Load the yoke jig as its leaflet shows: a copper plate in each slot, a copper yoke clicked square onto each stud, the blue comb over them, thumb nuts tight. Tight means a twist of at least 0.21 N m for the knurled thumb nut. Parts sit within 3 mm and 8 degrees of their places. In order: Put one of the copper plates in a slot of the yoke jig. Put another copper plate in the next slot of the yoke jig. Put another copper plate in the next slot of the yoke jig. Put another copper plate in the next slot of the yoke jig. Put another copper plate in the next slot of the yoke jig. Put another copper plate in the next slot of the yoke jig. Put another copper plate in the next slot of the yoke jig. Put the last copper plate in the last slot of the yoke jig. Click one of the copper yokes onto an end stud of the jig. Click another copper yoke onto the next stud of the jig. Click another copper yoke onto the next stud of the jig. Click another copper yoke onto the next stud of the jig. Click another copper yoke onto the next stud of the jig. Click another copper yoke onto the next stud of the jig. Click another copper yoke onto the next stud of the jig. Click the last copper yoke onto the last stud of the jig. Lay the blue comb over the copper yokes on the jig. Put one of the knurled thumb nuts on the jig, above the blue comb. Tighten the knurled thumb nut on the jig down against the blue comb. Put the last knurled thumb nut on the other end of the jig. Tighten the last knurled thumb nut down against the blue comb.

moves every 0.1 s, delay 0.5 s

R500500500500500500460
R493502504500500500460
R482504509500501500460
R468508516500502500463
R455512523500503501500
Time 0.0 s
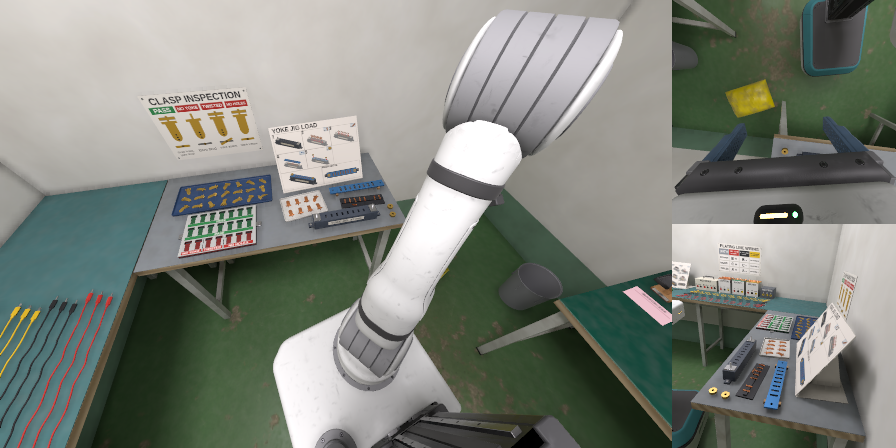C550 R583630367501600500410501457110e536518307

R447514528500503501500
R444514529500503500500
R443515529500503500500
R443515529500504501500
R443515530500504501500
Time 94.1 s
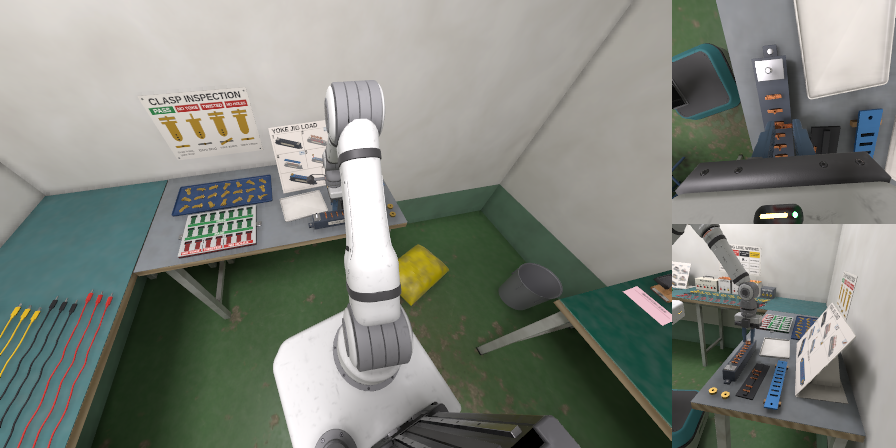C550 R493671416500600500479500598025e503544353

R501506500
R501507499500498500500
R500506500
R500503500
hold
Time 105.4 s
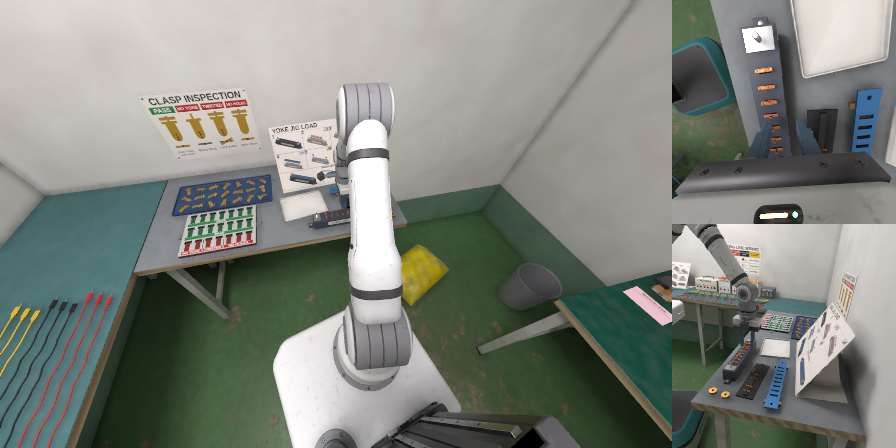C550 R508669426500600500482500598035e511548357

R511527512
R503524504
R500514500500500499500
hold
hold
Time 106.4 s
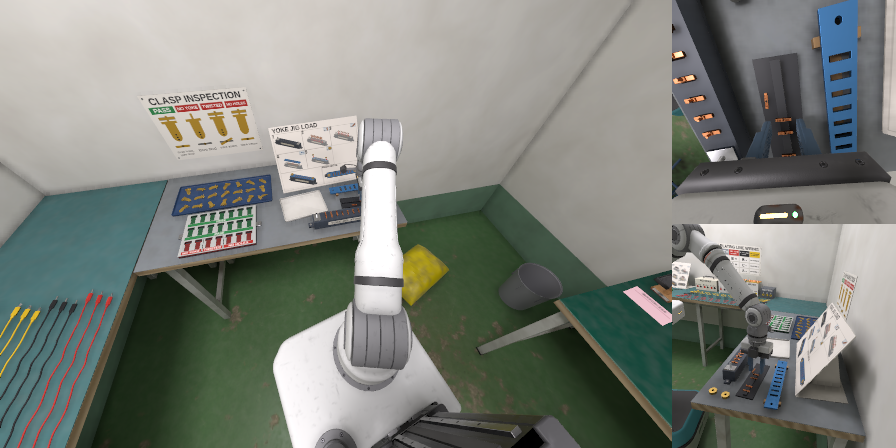C550 R526681446500600500490500599035e521568370

hold
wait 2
R501500500500499500500
R501500500500497500500
hold
hold
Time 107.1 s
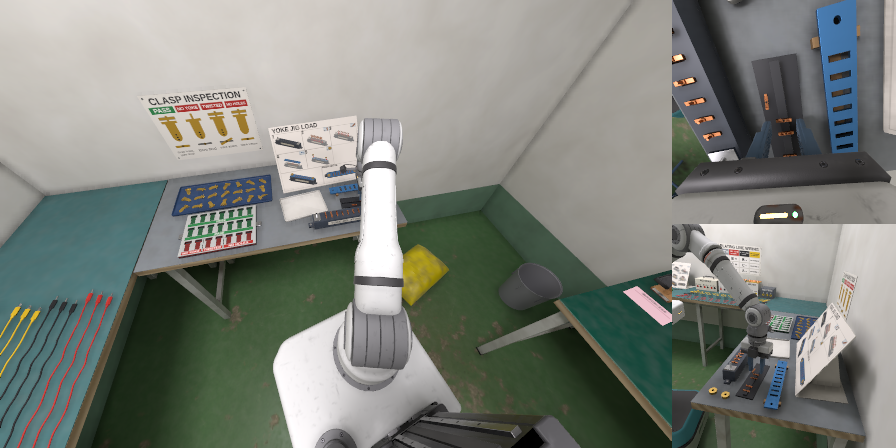C550 R525681446500600500492500600035e520568370

R505502501500499500500
R511504501500498500500
R515506502500497500500
R514506502
R508508501500499500500
R503509500
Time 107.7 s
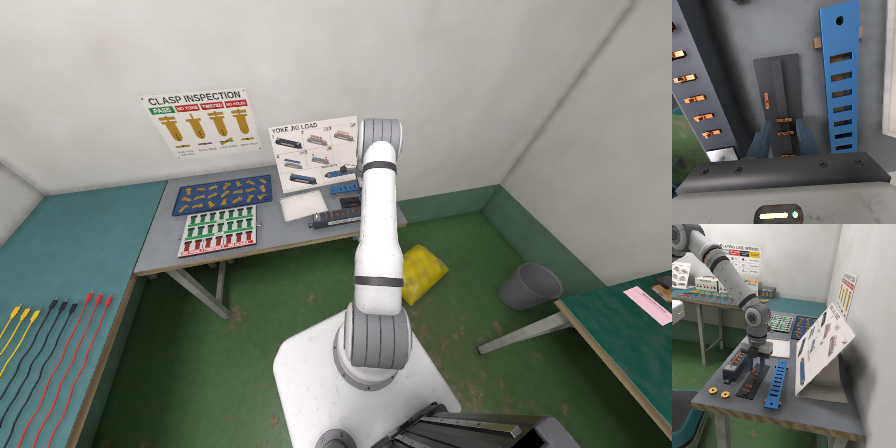C550 R526681446500600500488500599035e521568371

R500506500
R500502500
hold
R500500500501500500493
hold
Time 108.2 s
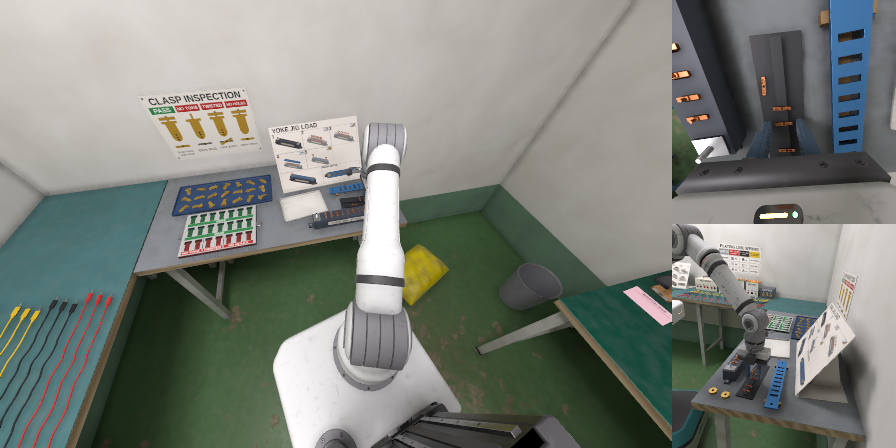C550 R532685447500600500485500599035e524572372

R500499500
hold
R500500500500500500493
hold
hold
hold
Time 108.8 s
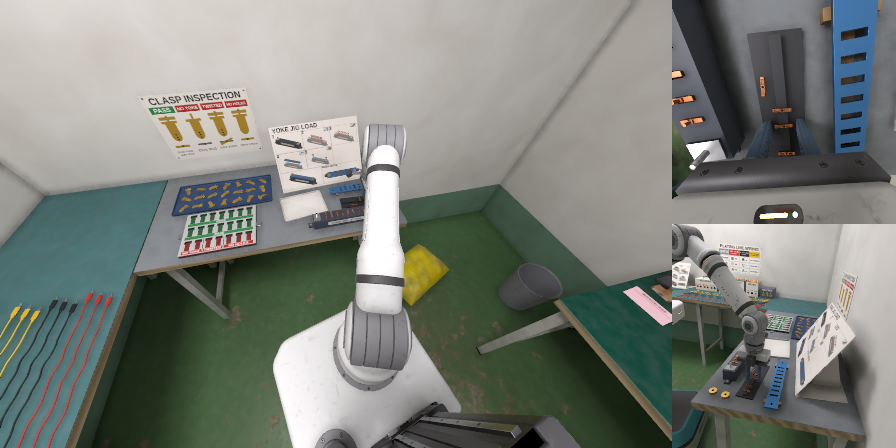C550 R532686447500600501485500599029e524572372

R500500499500500500493
R500500499500500500504
R500500500
hold
hold
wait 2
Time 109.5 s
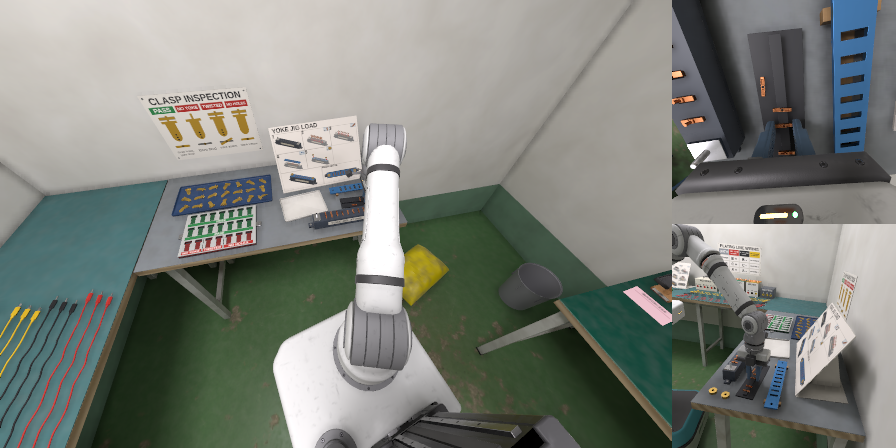C550 R532686447500600501485500599025e524572372

R500490500
R500478499
R497467496
R492463491499499500500
R480471479499498500500
R469483467500498500500
R463492460500497500500
R462497458
